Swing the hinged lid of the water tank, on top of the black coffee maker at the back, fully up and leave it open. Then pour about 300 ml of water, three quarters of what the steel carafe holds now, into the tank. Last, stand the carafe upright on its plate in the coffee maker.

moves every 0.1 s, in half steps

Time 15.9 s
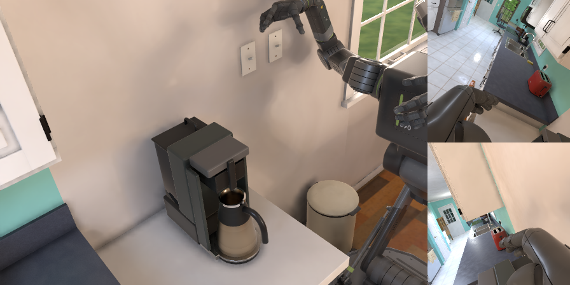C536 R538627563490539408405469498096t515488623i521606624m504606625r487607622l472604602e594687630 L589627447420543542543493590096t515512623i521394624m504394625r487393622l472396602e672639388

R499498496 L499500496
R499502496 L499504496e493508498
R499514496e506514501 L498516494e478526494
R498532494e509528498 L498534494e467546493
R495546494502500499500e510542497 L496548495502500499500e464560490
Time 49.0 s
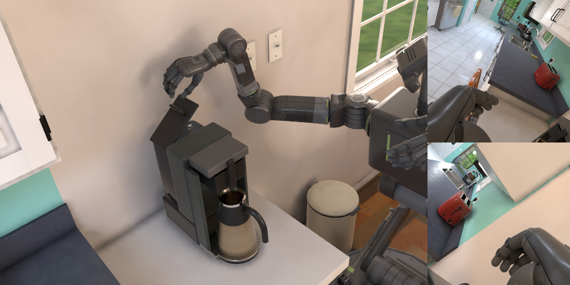C536 R454655524442581492433447449029t515525624i522568625m504569625r488569622l473571610e517698564 L588655447420544542543492590096t515512623i521394624m504394625r487393622l472396602e653671384

R523488510464498515500
R523490510463498514500
R524492512463498514500
R525494513463498514500
R529498515463498514500
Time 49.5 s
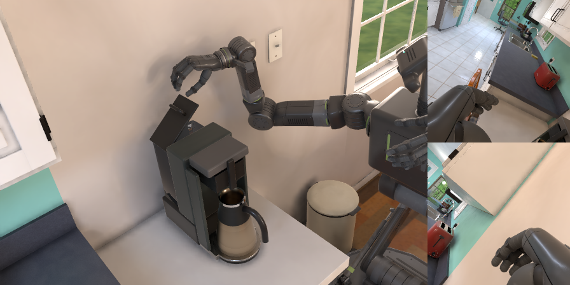C536 R459653526433566466441425469029t515525624i522568625m504569625r488569622l473571610e520711572 L588655447420544542543492590096t515512623i521394624m504394625r487393622l472396602e653671384

R533506517463498514500
R535514519461496512500
R533522520461496512500
R529534521461496512500
R526548520463498511500
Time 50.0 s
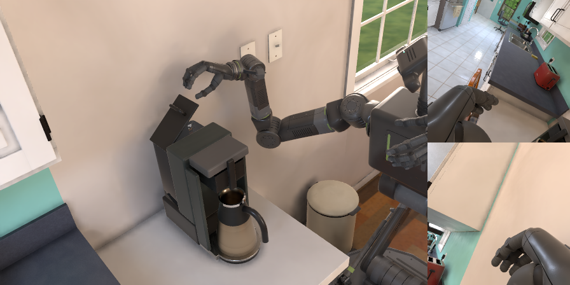C536 R466659530429544445451413495029t515525624i522568625m504569625r488569622l473571610e526732571 L588655447420544542543492590096t515512623i521394624m504394625r487393622l472396602e653671384

R523558520463498511500
R523566520462496509500
R519570518465494507500
R510570513468494504500
R490562500474492500500
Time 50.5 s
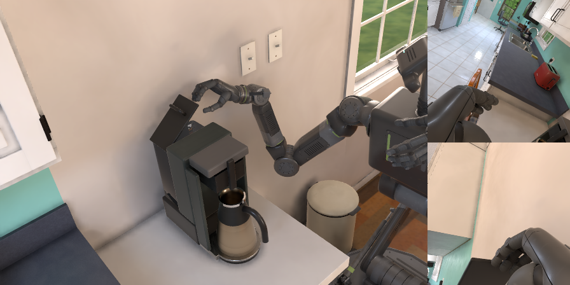C536 R470674535429520433456413521029t515525624i522568625m504569625r488569622l473571610e541757559 L588655447420544542543492590096t515512623i521394624m504394625r487393622l472396602e653671384

R472548486481490495500
R460524475487490493500
R458498469489490493500
R459466463492490496500
R459444461493488498500
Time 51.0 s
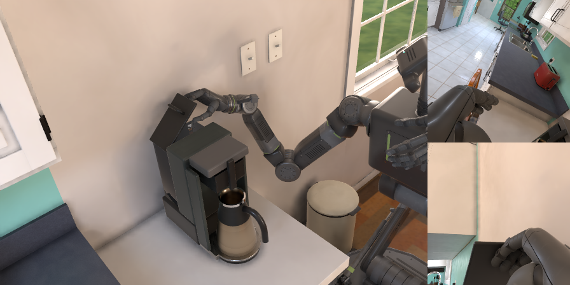C536 R460675528436516425449418525029t515525624i522568625m504569625r488569622l473571610e540758553 L588655447420543542543492590096t515512623i521394624m504394625r487393622l472396602e653671384

R460438458495486494500i499501500
R456440456497484487500e442432484
R451448457501484482500e443426486
R449454456504484479500
R446464453504486476500
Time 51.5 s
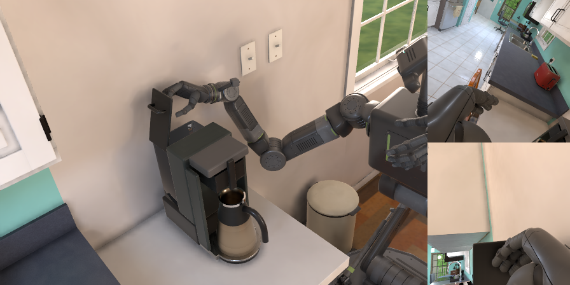C536 R448663516450524417435426517029t515525624i520568625m504569625r488569622l473571610e526741549 L588655447420543542543492590096t515512623i521394624m504394625r487393622l472396602e653671384

R445470452505490474500
R446480450505494474500
R452486454504496476500i501501500
R461494459505496481500i501500500
R471496469503498485500
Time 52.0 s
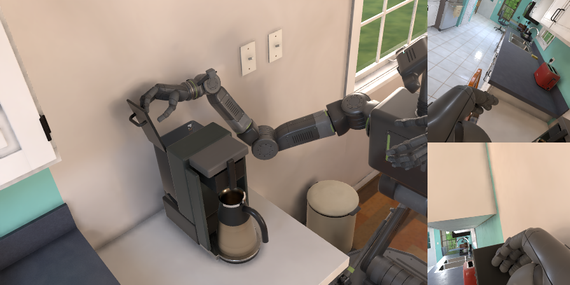C536 R436661505461537415421440510029t515525624i521569625m504569625r488569622l473571610e519723545 L588655447420543542543492590096t515512623i521394624m504394625r487393622l472396602e653671384

R481498479503500490500
R489498486501500494500
R497498492
hold
hold
hold
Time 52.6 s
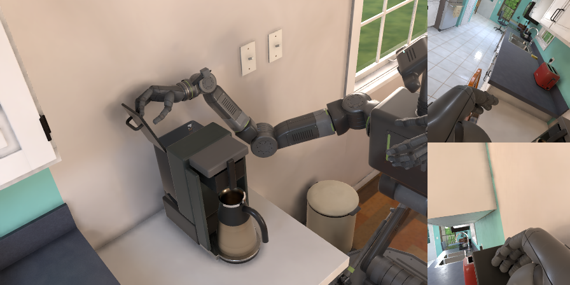C536 R434661503463539416419443510029t515525624i521569625m504569625r488568621l473571610e517719543 L588655447420543542543492590096t515512623i521394624m504394625r487393622l472396602e653671384

R513498487502500499500t500494500i500507500m500507500r499509501l500507500
R530496477502502496500t500488500i500512500m500513500r499515501l500513500
R557494459501504494500t500483500i499517500m500517500r499524500l500517499
R580492446499506493500t500481500i499518500m500518500r500523499l500514499
R595494437499508493500t500483500i500516500m500516500r501527496l500512497
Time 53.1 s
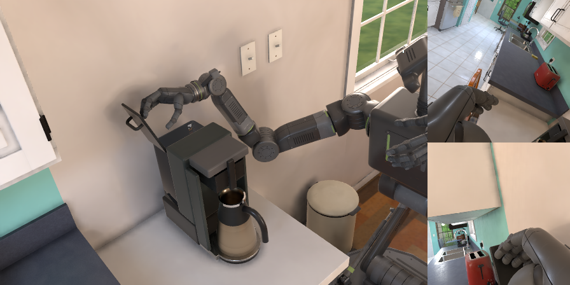C536 R440660498462540417417445512056t515512624i521583625m504583625r487586622l473586609e519723540 L588655447420544542543492590096t515512623i521394624m504394625r487393622l472396602e653671384

R603494433498510491500i500510500r501510499
R604498432497510492500r500501501l500505498
R604500432495510494500r500494502
R603508430495512496500l499505498
R600512430493512498500
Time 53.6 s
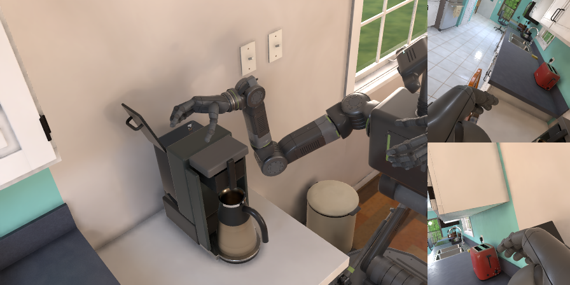C536 R468661480456540420416451522083t515497624i521596625m504596625r488598621l472596606e523730528 L588655447420543542543492590096t515512623i521394624m504394625r487393622l472396602e653670384

R599518431492514499500r500499500
R598524434489514499500
R599532436487514500500
R598540440487514500500e534538469
R592552446486514501500e523536497
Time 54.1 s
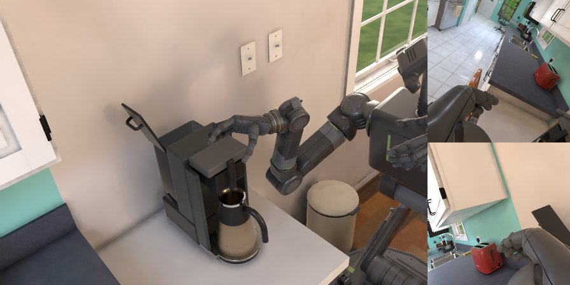C536 R492668463446533423419455538084t515497624i521596625m504596625r488597621l472597606e532739514 L588655447420543542543492590096t515512623i521394624m504394625r487393622l472396602e653670384

R587562456484514502500e526542508
R580578466481512502500e531552514
R573586477480512500500e533556523
R561600491479512499500e544570534
R551604504479512499500e559578540
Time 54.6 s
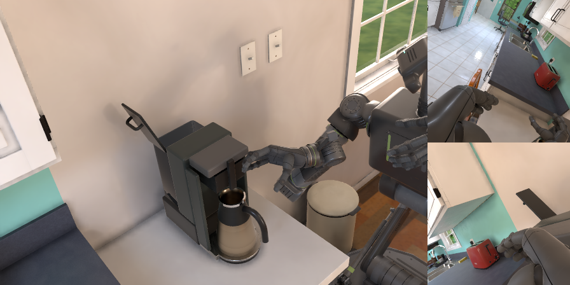C536 R511687456436520425425461554084t515497624i521596625m504596625r488597621l472597606e540752519 L588655446420543542543492590096t515512623i521394624m504394625r487393622l472396602e653670384

R542610515479512496500e566580550
R537612522478510494500
R530612530477510493500
R524612537475508491500
R519610541476504488500
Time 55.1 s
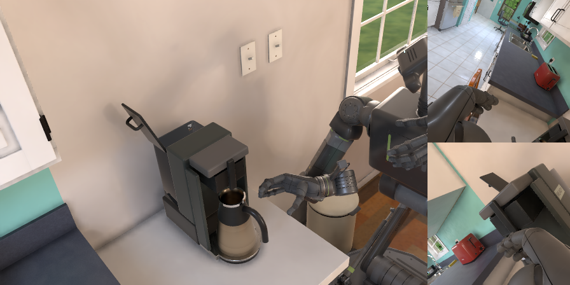C536 R519712461431510428429475565084t515497624i521596625m504596625r488597621l472597606e558771535 L589655447420543542543492590096t515512623i521394624m504394625r487393622l472396602e653671384

R515610542476500488500
R510604543476500488500e549522596
R507598542479498489500e538510592
R506576534483498491500e528502572
R503554523488498494500
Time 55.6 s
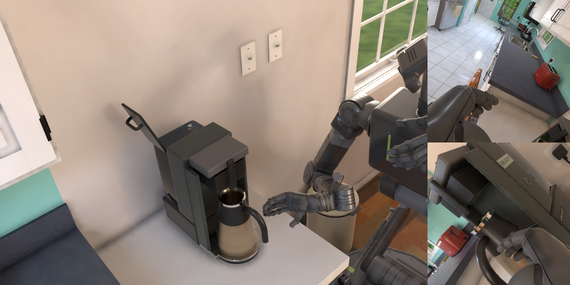C536 R522740471432502427427497568084t515497624i521596625m504596625r488597621l472597606e570776558 L589655447420543542543492590096t515512623i521394624m504394625r487393622l472396602e653671384

R501526512
R501508504499500498500
R500498500
hold
hold
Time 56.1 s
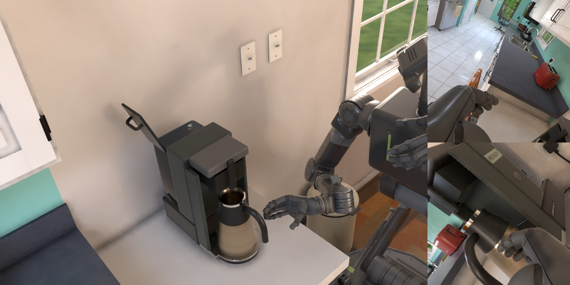C536 R523743473432501427427500568084t515497624i521596625m504596625r488597621l472597606e571776561 L589655447420543542543492590096t515512623i521394624m504394625r487393622l472396602e653671384

hold
hold
R497500500
hold
R498500501
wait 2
R490498487t500507500i500495500m500494500r500494500l500495502
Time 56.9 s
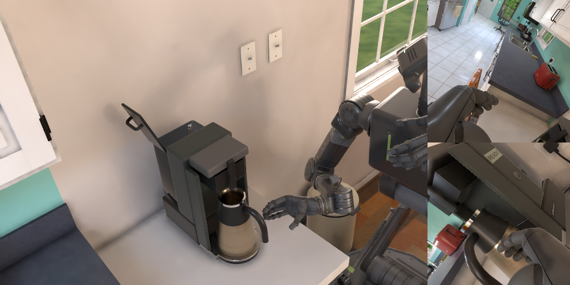C536 R522743473432501427427500568084t515497624i521596625m504596625r488597621l472597606e571776561 L589655447420543542543492590096t515512623i521394624m504394625r487393622l472396602e653671384

R479500473t500513500i500489500m500488500r500488500l500490503
R466500456t500513500i500489500m500488500r500487500l500490503
R457500447t500513500i500489500m500488500r500488500l500491501e474498450
R455498449t500505500r500494500e472494451
R460498458t501511500i500495500m500498500r500496500l500495500e475494458
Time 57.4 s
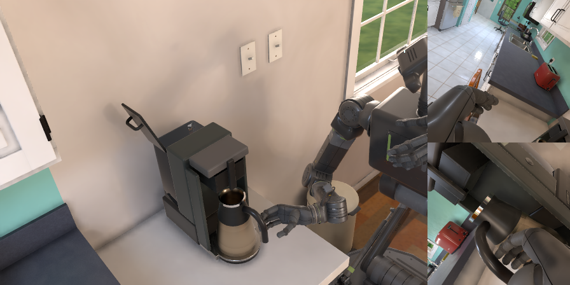C536 R515744464432501427427499568055t515513624i521583626m504582625r488582621l472585609e567775551 L589655447420543542543492590096t515512623i521394624m504394625r487393622l472396602e653671384

R466498463t501512499i500494500m500499500r500498500l500497500e482494463
R469500466t501514498i500492499m500497499r500496500l500496500e483494468
R469498473t500513498i500490499m500494499r500494500l500494500
R470498478t500511498i500489499m500492499r500493500l500493500
R477498483t499490502i500500501m500498501r500499500l500499500
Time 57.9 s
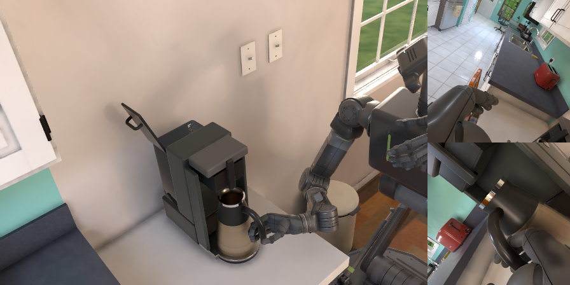C536 R506744454432501427427500568028t516531622i521572625m504575624r488574621l472576609e563774543 L588655447420543542543492590096t515512623i521394624m504394625r487393622l472396602e653671384

R483498488t499487502m500501501r500502500
R491498495i501506501
hold
hold
hold
